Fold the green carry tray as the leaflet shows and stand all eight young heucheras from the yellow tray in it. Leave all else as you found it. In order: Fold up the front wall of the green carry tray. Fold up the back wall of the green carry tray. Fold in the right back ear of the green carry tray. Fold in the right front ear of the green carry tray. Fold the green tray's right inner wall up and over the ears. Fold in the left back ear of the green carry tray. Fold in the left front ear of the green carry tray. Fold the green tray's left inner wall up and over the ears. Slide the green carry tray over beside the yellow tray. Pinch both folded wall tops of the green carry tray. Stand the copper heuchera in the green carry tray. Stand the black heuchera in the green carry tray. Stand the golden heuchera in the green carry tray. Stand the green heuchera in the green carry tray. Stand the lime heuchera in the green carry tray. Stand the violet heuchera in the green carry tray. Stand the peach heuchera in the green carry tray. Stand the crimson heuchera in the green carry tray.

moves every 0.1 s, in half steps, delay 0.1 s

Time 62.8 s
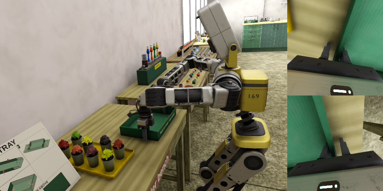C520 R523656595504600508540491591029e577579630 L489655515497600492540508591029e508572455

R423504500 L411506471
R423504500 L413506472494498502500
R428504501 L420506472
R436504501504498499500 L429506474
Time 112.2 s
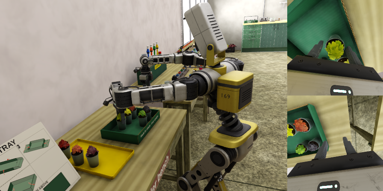C520 R500620609500600500542500591050e572568612 L457640553500600500461500592074e473579483

L486432456498500501500e508482462
L475462424e514498438
L468486407500500500500e519508426
L467498403e525508425
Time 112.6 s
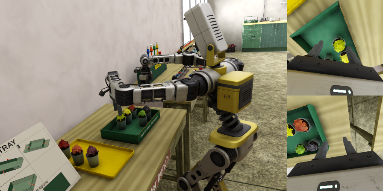C520 R500620609500600500542500591050e572569612 L454625544500600500461500592074e475575475

L469502403
L469502403
L467502401
L467504401
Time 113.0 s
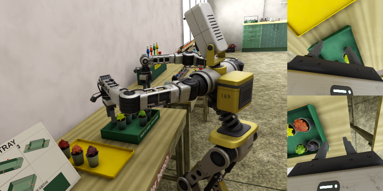C520 R500620609500600500542500591050e572569612 L446625519500600500461500592074e483578456

L469504403
L469502403
L467502403
L467502403
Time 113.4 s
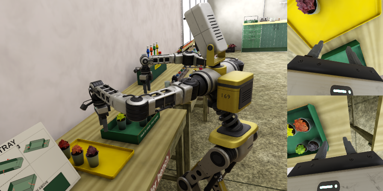C520 R500620609500600500542500591050e572569612 L439626500500600500461500592074e489580448

L467502403
L468502405
L473502418
L481502437
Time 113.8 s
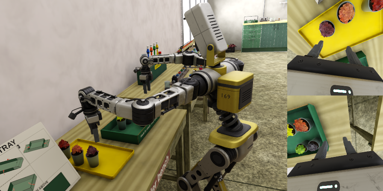C520 R500620609500600500542500591050e572569612 L432626478500600500461500592074e494581442

L489502466
L495500489
hold
hold
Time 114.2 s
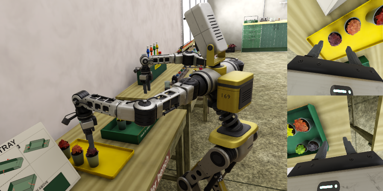C520 R500620609500600500542500591050e572569612 L429627469500600500461500592074e495581441

L500528500
L500556500e504508499
L502568499e504508499
L500570500500500500497e501504502
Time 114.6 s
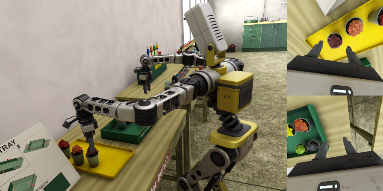C520 R500620609500600500542500591050e572569612 L429633469500600500461500592074e495582440

L500566500
L500554500
L501530498
L499508498
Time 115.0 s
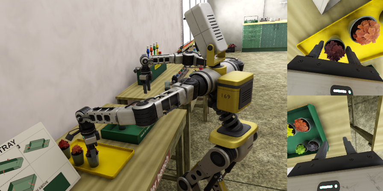C520 R500620609500600500542500591050e572569612 L430647469500600499461501592071e495582441

hold
L500500500500500500497
hold
L500500500500500500497
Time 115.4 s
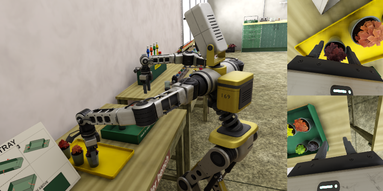C520 R500620609500600500542500591050e572569612 L429648469500600500461500592068e495582441

hold
L500500500500500500497
hold
L500500500500500500497
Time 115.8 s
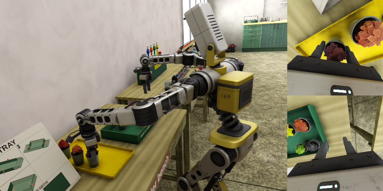C520 R500620609500600500542500591050e572569612 L430648469500600500461500592062e495582441

hold
L500500500500500500497
hold
L500496500
L500476500
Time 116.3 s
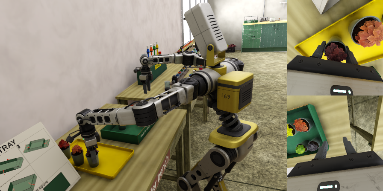C520 R500620609500600500542500591050e572569612 L430648469500600500461500592058e495582441

L500454500
L500444500
L501446502
L501468502
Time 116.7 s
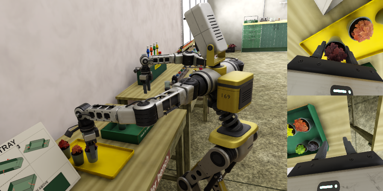C520 R500620609500600500542500591050e572569612 L430640469500600500461500592058e496582440

L500490500
hold
hold
L511472516
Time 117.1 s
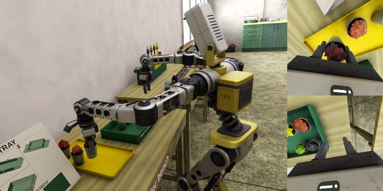C520 R500620609500600500542500591050e572569612 L430636469500600500461500592058e496582440

L524448535
L541460557
L554484574
L558496582
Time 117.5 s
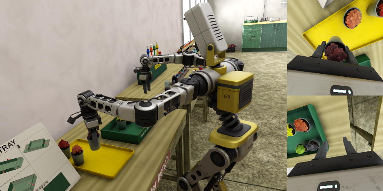C520 R500620609500600500542500591050e572569612 L435628477500600500461500592058e496582440

L560500583
L561500585
L560500583
L560500583
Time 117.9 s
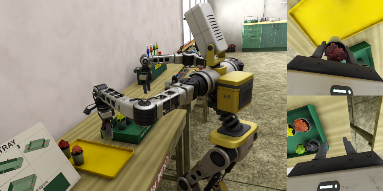C520 R500620609500600500542500591050e572569612 L448628495500600499461500592058e495581441

L558500584
L558500584
L560500583
L560500583
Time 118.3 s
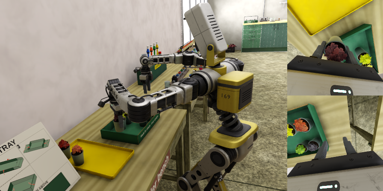C520 R500620609500600500542500591050e572569612 L461628514500600499461501592058e489580448

Re500500500 L558500584e464484558
L558504584
L555510578
L543538559
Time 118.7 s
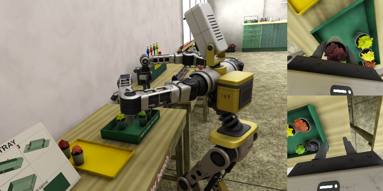C520 R500620609500600500542500591050e572569612 L474628532500600499461500592058e480577461

L527562538
L514572519
L504568505
L500554500
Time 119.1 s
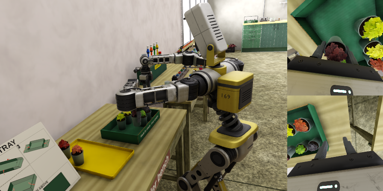C520 R500620609500600500542500591050e572569612 L481640542500600499461501592058e476579471

L500536500501500502516
L500516500
hold
hold
